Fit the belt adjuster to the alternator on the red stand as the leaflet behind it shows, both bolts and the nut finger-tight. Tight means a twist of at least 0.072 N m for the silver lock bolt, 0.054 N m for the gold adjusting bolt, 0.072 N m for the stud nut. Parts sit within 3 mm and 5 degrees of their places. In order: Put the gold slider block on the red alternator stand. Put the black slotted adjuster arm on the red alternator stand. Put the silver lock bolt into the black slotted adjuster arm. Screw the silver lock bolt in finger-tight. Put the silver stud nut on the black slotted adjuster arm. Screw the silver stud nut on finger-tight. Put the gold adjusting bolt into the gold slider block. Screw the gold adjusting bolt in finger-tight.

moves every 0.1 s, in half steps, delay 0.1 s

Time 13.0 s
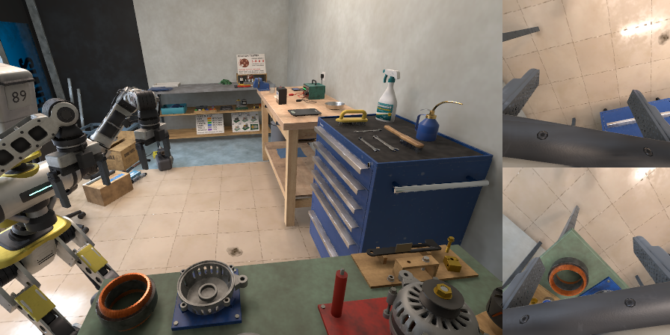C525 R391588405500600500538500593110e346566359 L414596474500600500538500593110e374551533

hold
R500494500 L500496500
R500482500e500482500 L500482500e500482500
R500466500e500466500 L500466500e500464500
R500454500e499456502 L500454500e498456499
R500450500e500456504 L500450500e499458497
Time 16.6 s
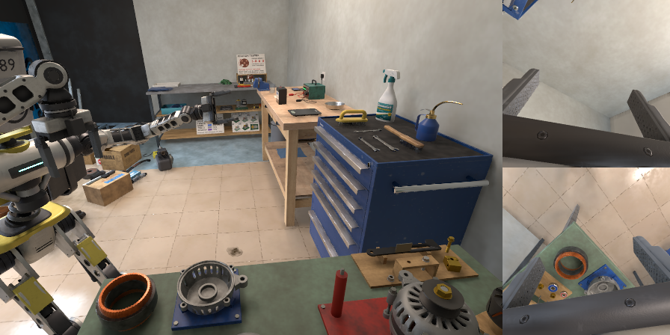C525 R391568405500600500538500593110e346545359 L477564548595472485480410538110e358605566

L450550542558476455500
L465522481552486457500
L485478411547502459500
L493452371545512460500
L485450364543514459500
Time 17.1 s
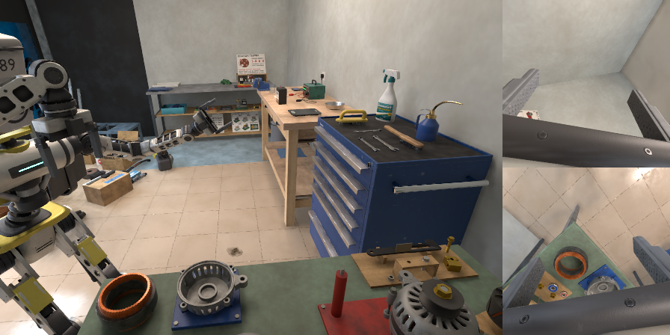C525 R391568405500600500538500593110e346545359 L469566541581447474444417495110e355619561

L475454366541514459500e544490488
L465456369542514457500
L456458371541514452500
L449462371540514450500
L440470373539514447500
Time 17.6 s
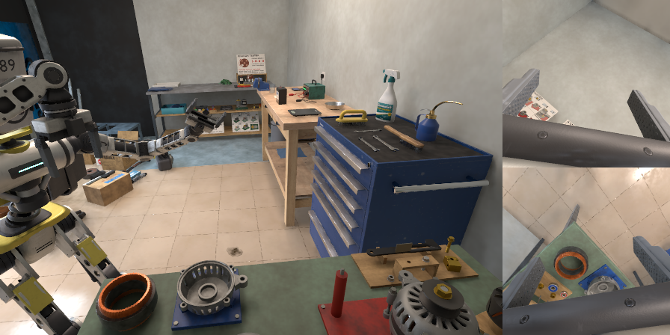C525 R391568405500600500538500593110e346545360 L460554504549436442414454477110e368617556

L430478376541514443500
L424488380542514440500e541470485
L418498384543514438500e541466485
L417508392542516435500e541470480
L417520403542516435500
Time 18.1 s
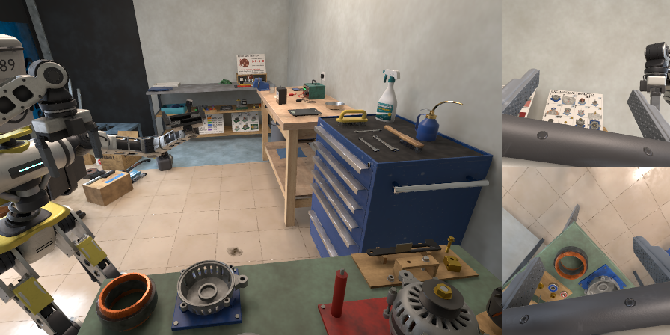C525 R391568405500600500538500593110e346545359 L440550470506449414403517484110e380611551

L423532414542516435500
L427542425542516435500
L435550436542518435500
L445556449542518435500
L457560463544518436500
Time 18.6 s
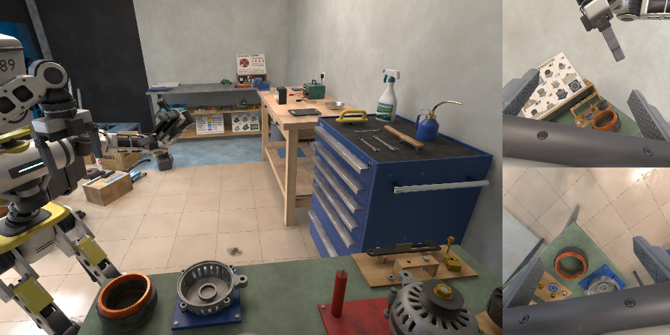C525 R391568405500600500538500593110e346545359 L420561449471494404433572516110e390604544

L465564475544518436500
L479564489546518437500
L491562501548518437500
L501556513549518440500
L511550526550518441500e516454483
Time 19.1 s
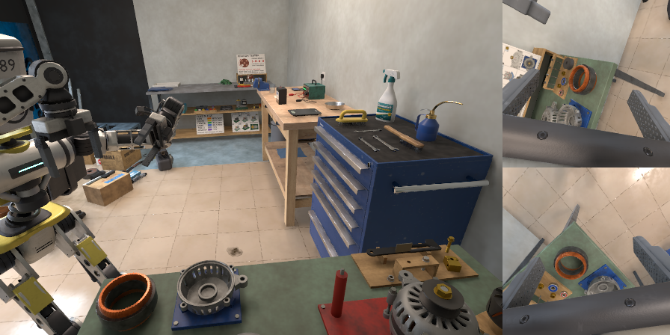C525 R391568405500600500538500593110e346545359 L414579445470553421488580559110e398594536

L520542541552518442500
L527532555555518445500
L538518561554518447500e503442493
L547502565553518446500e492422508
L554492579548516451500e481430525
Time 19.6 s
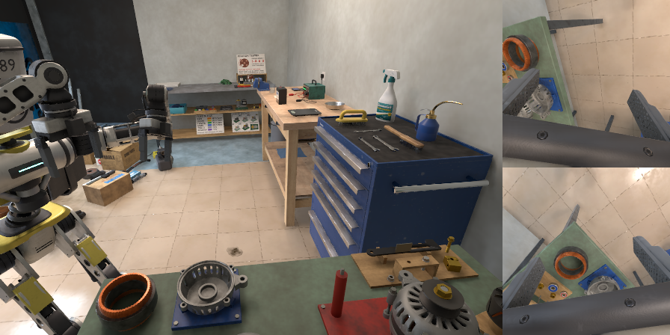C525 R391568405500600500538500593110e346545359 L422587458500593463534535587110e401581533

L558492591542512457500e472448536
L538502587531504478500e467466543
L506514574518496503500e471486538
L494514545509494510500e484500524
L496506516502496505500e498506506
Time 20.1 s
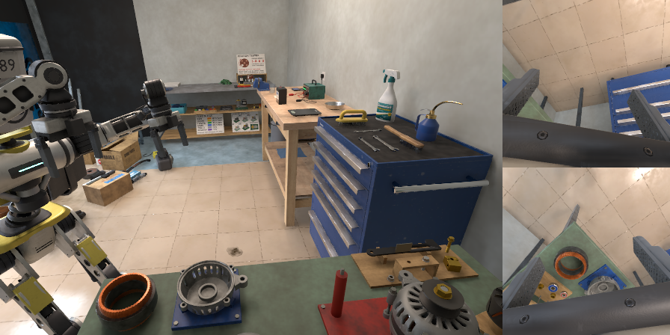C525 R391568405500600500538500593110e346545359 L430588481518598492543500590110e393569542

L497502501e499502502
hold
hold
hold
B506500505
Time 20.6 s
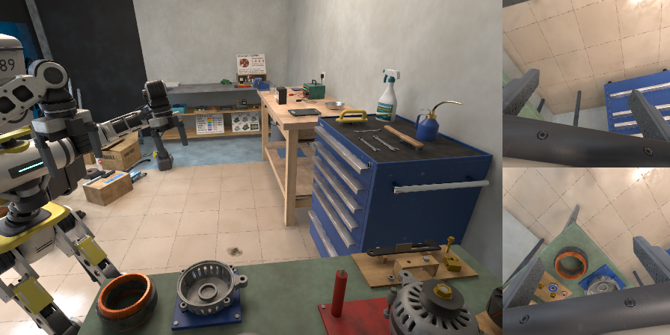C525 R391568405500600500538500593110e346545359 L430588481517598492542500591110e393569543

B519500517
B535501531
L506504500 B546502541
B551502545
R501500503 L499500502 B548502542
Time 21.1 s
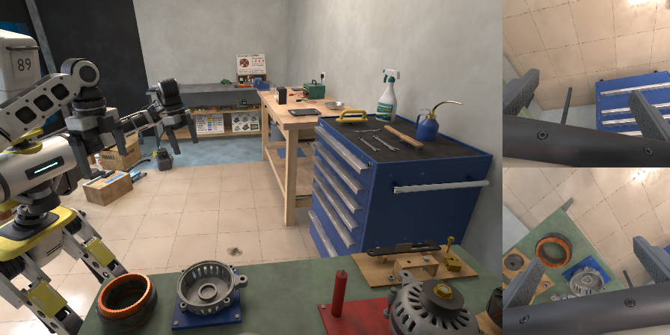C525 R411568409500600500528500596110e366545359 L442588488518598493533500594110e398569545

B539501534
B524501522
R496498498 L498498499
R494498498 B500500501
hold
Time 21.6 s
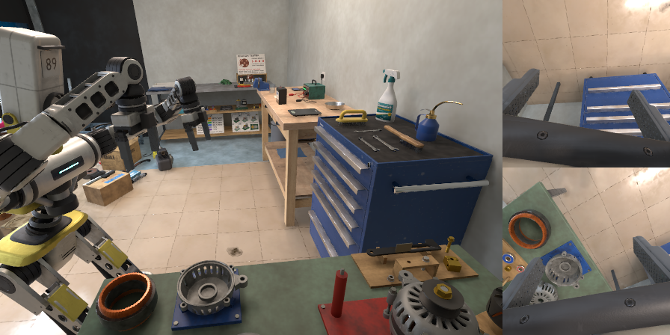C525 R428568415500600500519500598110e393545361 L452588496518598495524500597110e404569550

L501500498 B502500502
B504500503
B505500504
B505500505
B506500505
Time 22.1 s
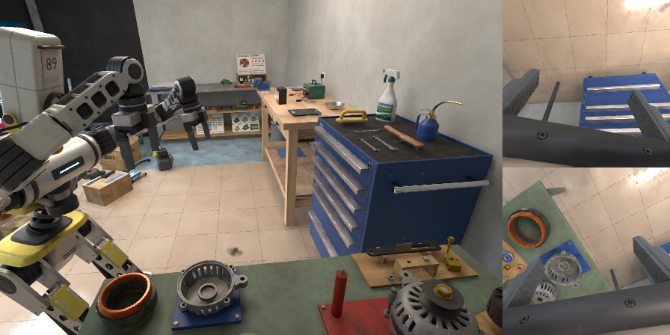C525 R430568415500600500518500598110e394545361 L452588496519598495523500597110e404569550

B507500506
B508500507
B508500507
B509500507
B509500508
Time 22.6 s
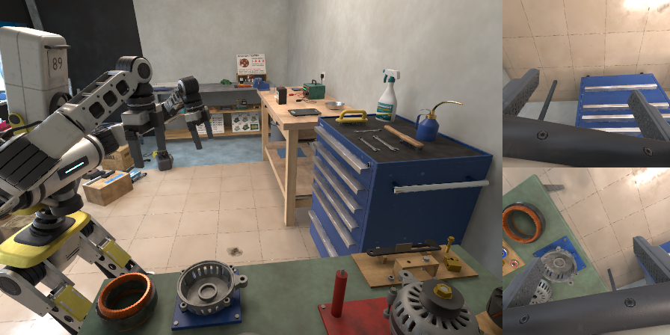C525 R435568417500600500516500599110e401545362 L455588499519598496521500598110e406569551

B510500509
B510500509
B510500509
B510500509
B510500509
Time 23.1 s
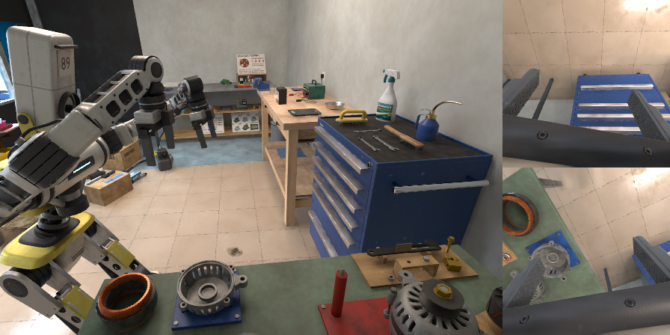C525 R441568419500600500512500599110e409545363 L459588502519598496517500598110e407569552

B511500510
B511500510
B511500509
B510500509
B510500509
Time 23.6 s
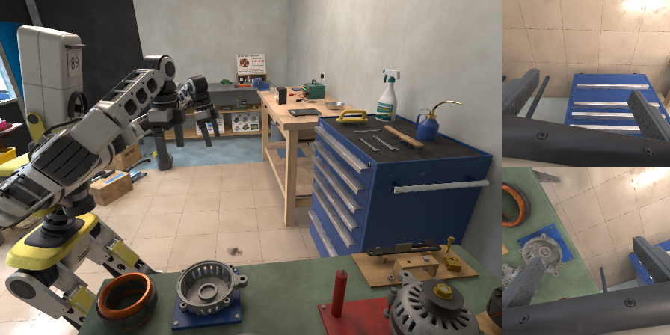C525 R447568422500600500509500600110e416545365 L462588505519598497514500599110e409569554

B509500509
B509500508
B509500508
B509501507
B508501507
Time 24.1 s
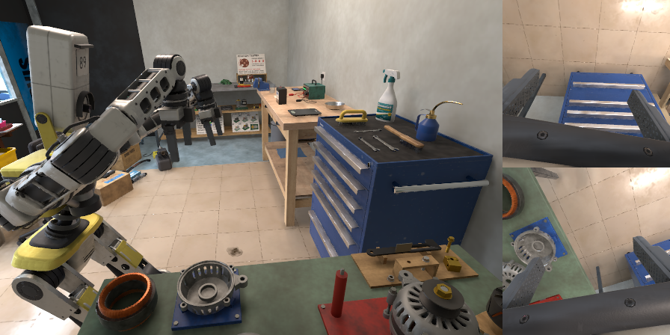C525 R453568425500600500506500600110e425545367 L465588509519598498511500599110e411569556

B507500506
B506499505
B505500505
B504500504
B503500503
